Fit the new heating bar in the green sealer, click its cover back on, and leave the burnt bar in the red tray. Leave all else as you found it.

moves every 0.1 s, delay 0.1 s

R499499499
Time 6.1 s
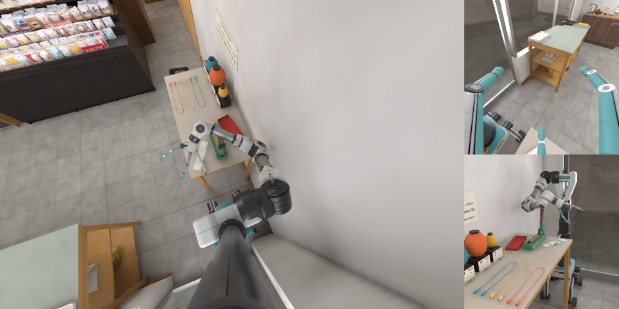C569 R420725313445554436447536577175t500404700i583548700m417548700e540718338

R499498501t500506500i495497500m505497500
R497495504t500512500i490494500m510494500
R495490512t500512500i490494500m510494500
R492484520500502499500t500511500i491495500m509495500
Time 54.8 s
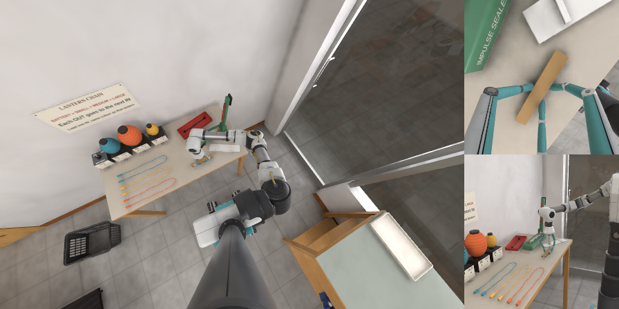C569 R445782343499600500549501413036t500475700i520513700m480513700e534703349

Rt500535485i461475479m539475478
Rt500540483i461473478m539472477
Rt500544482i473471483m526471484
Rt500542483i472475483m527475483
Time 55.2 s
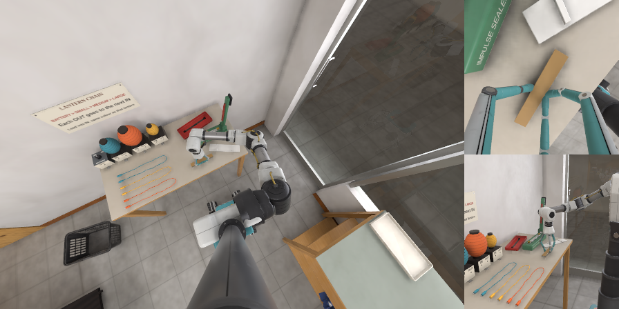C569 R445782343499600500549500413019t500476698i504511694m497511693e534703348

R500497499t500541484i472474482m527474483
R500495499m527473482
R499491499
R499484499t500540484i472472481m526472482
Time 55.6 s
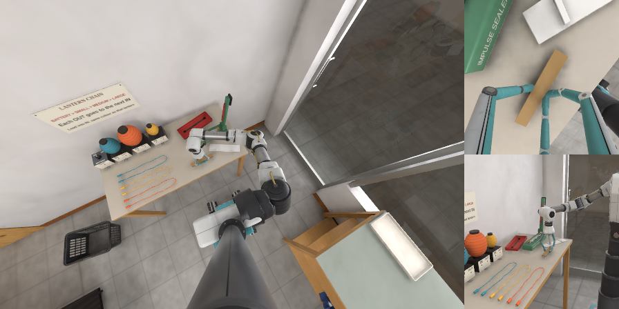C569 R445781343499600500549500413019t500476698i505512695m497512694e534702349

R499475499
R500463500i473471481m526471482
R501455503499500499500
R502454518i474470481m525470482
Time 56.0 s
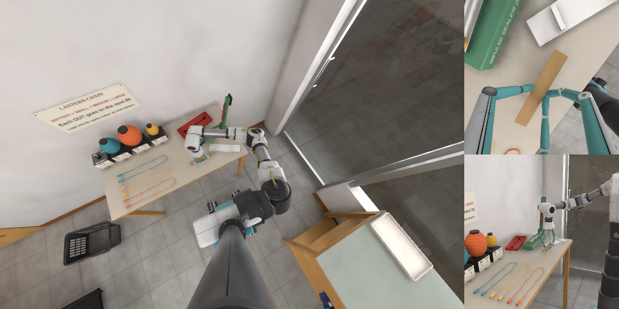C569 R445772343499600500549501413019t500476698i505511695m497511694e534699350

R504461534
R507475549i474470481m524469482
R508488557
R509496560
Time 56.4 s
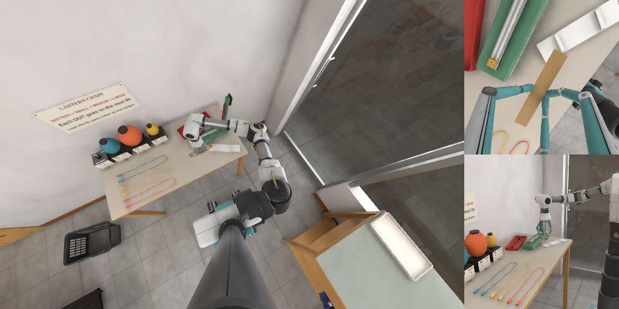C569 R447759357500600499549499413019t500475698i505511695m497511694e535691354

R509498561i475469481m523468482
R509499560
R509501557501501500500
R507505549
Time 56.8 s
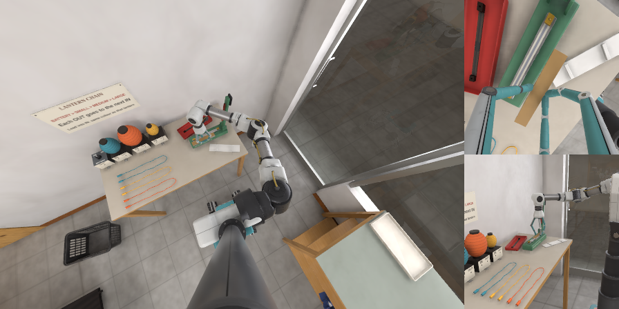C570 R449759379500600499549499413019t500475698i505510695m497510694e536687356

R506509539
R503510524i476469481m522468482
R501510512
R500506503t500541485i477468482m521467483
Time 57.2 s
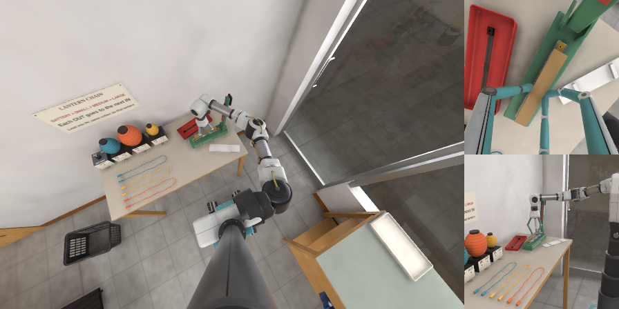C570 R451763392500600499548499412019t500475698i505510694m497510694e532685356

hold
hold
hold
R499502497501501500500i478469482m519468483
R499504495
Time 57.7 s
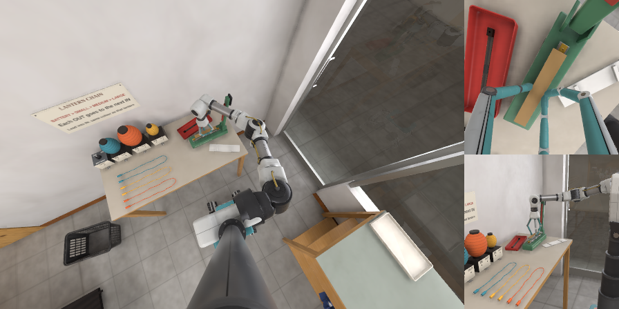C570 R451764393500600499548499412018t500473699i505509694m497509694e532686356

R499506495500502500500
R500506497i479469483m518468484
R500506498
R500506499
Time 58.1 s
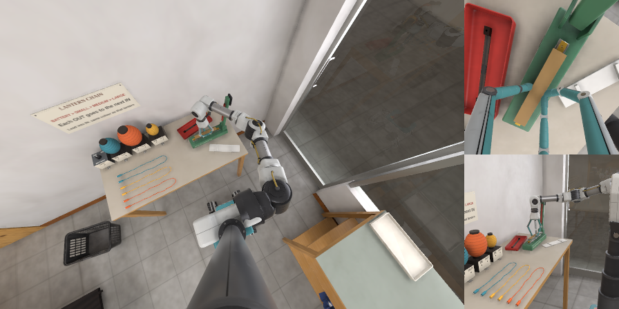C570 R451766392500600500546500411018t500473699i505508694m497509694e532687355

R499506499i480469484m517467484
R499506498
R499505498i481469484
R500505498
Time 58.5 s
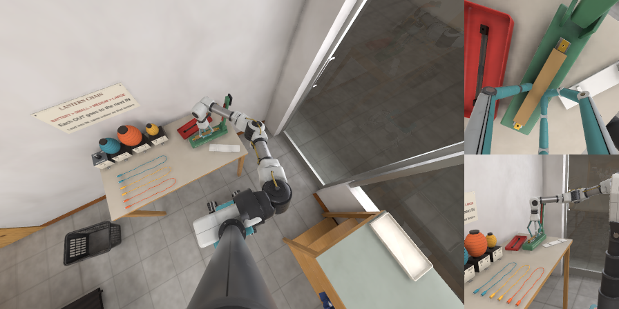C570 R451769392500600499546499411017t500473699i504508694m497508694e532688355

R500507499
R500510499i482468483m516467484
R499512499
R500514499
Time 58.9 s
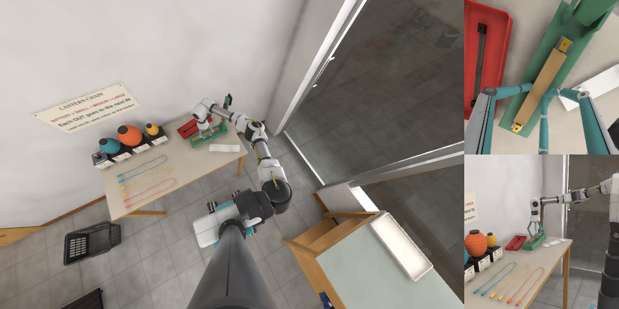C569 R451771393499600500546500411017t500473699i505508695m497508694e532689355

R500518499t500544482i469477480m530476480
R500521500
R500521499
Rt500541484m529474481
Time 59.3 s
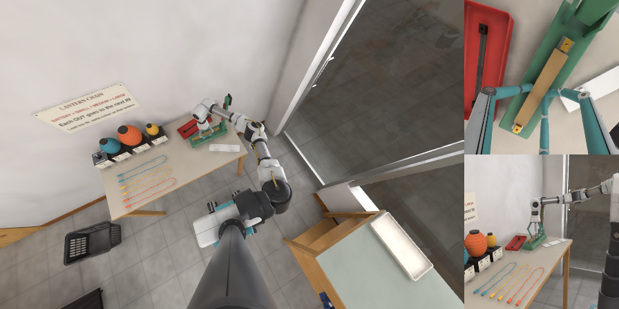C569 R450772394498600501546502411019t500476697i504511694m498511693e530689356

hold
hold
hold
hold
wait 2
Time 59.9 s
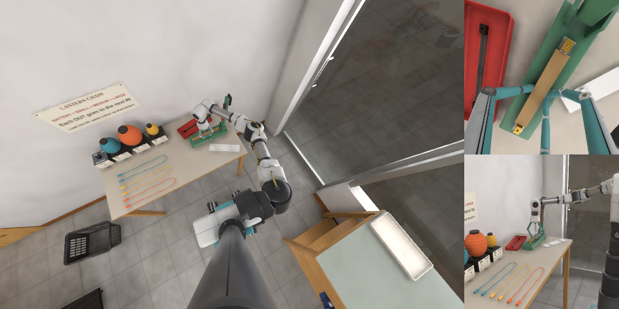C569 R449772395498600502546502411020t500477697i505512694m498512693e530689356

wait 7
R502515497
R502511497
R502506497
R502501497
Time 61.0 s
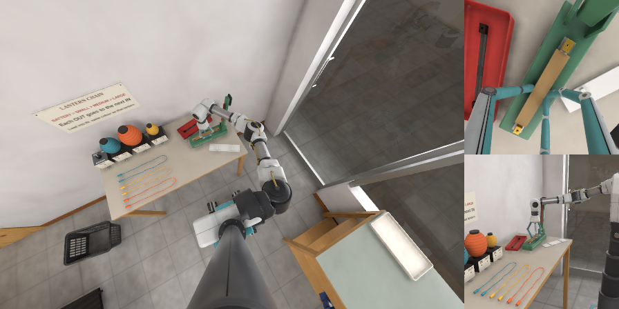C569 R450772394499600501546502411020t500477697i504512694m498512694e530689356

R502498497
R501495497
R501494497
hold
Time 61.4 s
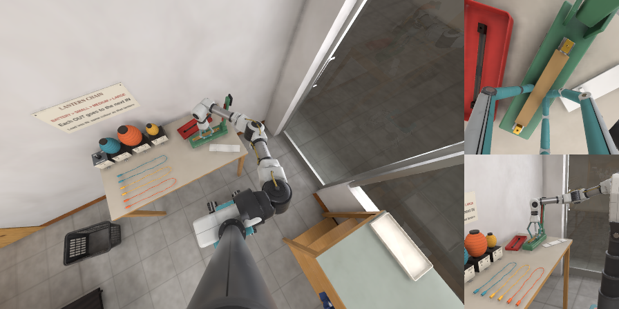C570 R451771393500600500546500411019t500477697i504512695m497512694e532689354

hold
Rt500531490i476480486m524480486
Rt500511497i492493496m508492496
Rt500499500i501500500m499500500
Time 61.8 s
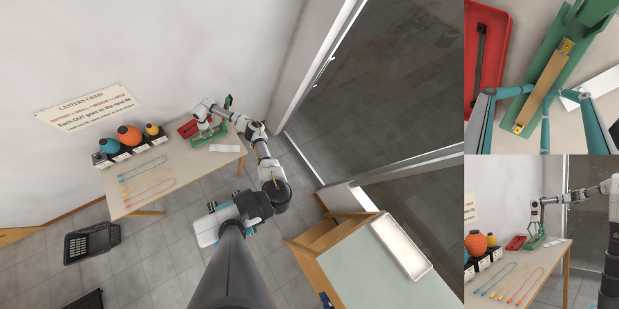C570 R451771392500600500546500411020t500476697i504512695m497512694e532689354

Ri501501500m499501500
Rt500499500i501501500m499501500
Rt500499500i501500500m499500500
Rt500495500i507502501m493502501
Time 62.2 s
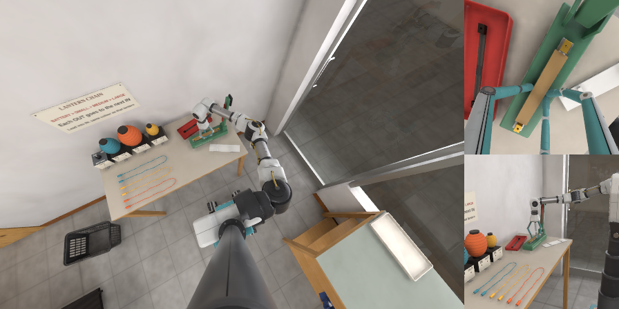C570 R451770392500600499546500411025t500473698i507514695m495514695e532688355

Rt500488501i518505503m481505503
Rt500490501i519504503m480504503
Rt500496501i514502502m485502503
Rt500501501m493500502
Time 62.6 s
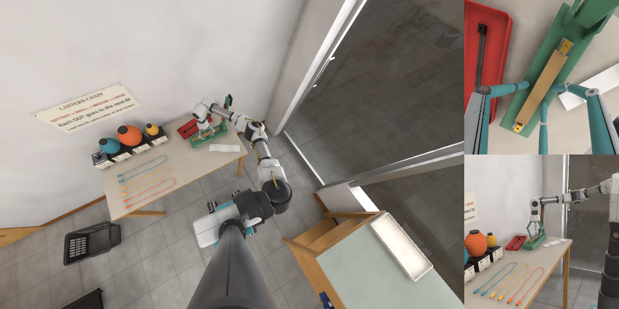C570 R451770392500600499546500411053t500462699i525518698m476518698e532688355

Rt500503501i503500501m497499501
R500497498m498500500
R500494498m499500500e498502500
R500490499
